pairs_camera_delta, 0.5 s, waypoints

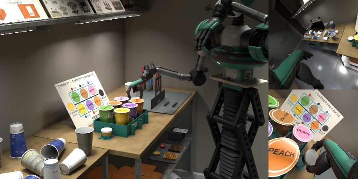R 7 54 2206, 1 96 26, -94 -8 33, 54, tips 15 12 124, 24 81 125, 6 82 126, -10 42 56, -22 42 51. L 324 -194 1563, 1 97 26, 84 -15 52, 96, tips 15 12 123, 21 -106 124, 4 -106 125, -13 -107 122, -28 -104 102. Base. Camera 754, -1 -97 -26

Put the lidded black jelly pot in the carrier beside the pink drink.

R: position x=-1 y=+27 z=+6 rotation rx=+0.0 ry=-0.9 rz=-0.3 grip=-15 thumb thumb_x=+1 thumb_y=+22 thumb_z=-3 index index_x=-1 index_y=-11 index_z=-1 middle middle_x=+0 middle_y=-12 middle_z=-2 ring ring_x=+0 ring_y=-1 ring_z=+1 little little_x=+1 little_y=-1 little_z=+1 | L: position x=-1 y=+0 z=+0 rotation rx=-0.1 ry=+0.1 rz=-0.1 | base forward=+0 left=+0 turn_left=+0.0
